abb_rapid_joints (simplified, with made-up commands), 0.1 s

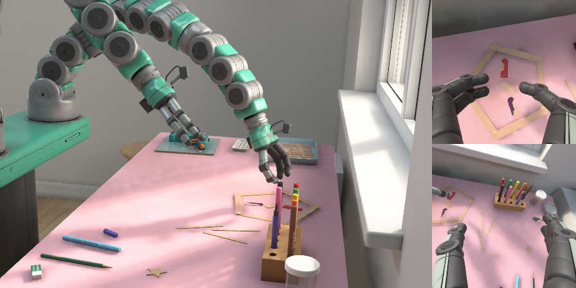R joints 9 4 -3 33 -24 -3 98, 663 -300 236, 71 -10 -69, 10 -96 25, 126, tips 0 -75 146, 12 74 147, -12 74 147. L joints 7 19 -21 14 25 12 95, 825 -47 70, 46 -15 -88, -23 -97 4, 46, tips 0 32 132, 12 -31 133, -12 -31 133. Camera 956 -1427 545, -21 94 -27, 97 22 3
T_ROB_R: MoveAbsJ [8.8,3.7,-2.9,32.6,-24.2,-3.0,98.1], v10, fine, tool0;
T_ROB_R: g_MoveTo 126.1;
T_ROB_R: Set_thumb [0.0,-75.0,145.8];
T_ROB_R: Set_index [11.5,73.6,146.9];
T_ROB_R: Set_middle [-11.5,73.6,146.8];
T_ROB_L: MoveAbsJ [7.1,18.6,-20.8,13.9,24.7,11.5,94.9], v10, fine, tool0;
T_ROB_L: g_MoveTo 46.4;
T_ROB_L: Set_thumb [0.0,32.4,131.6];
T_ROB_L: Set_index [11.5,-31.1,133.4];
T_ROB_L: Set_middle [-11.5,-31.1,133.4];

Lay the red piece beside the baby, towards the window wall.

T_ROB_R: MoveAbsJ [8.8,3.7,-3.0,32.7,-24.1,-3.0,98.2], v10, fine, tool0;
T_ROB_R: g_MoveTo 125.9;
T_ROB_R: Set_thumb [0.0,-74.3,145.9];
T_ROB_R: Set_index [11.5,74.5,146.9];
T_ROB_R: Set_middle [-11.5,73.5,146.9];
T_ROB_L: MoveAbsJ [1.6,15.9,-18.8,18.3,40.5,7.6,79.1], v300, fine, tool0;
T_ROB_L: g_MoveTo 77.0;
T_ROB_L: Set_thumb [0.0,50.4,145.6];
T_ROB_L: Set_index [11.5,-50.1,146.4];
T_ROB_L: Set_middle [-11.5,-50.1,146.4];
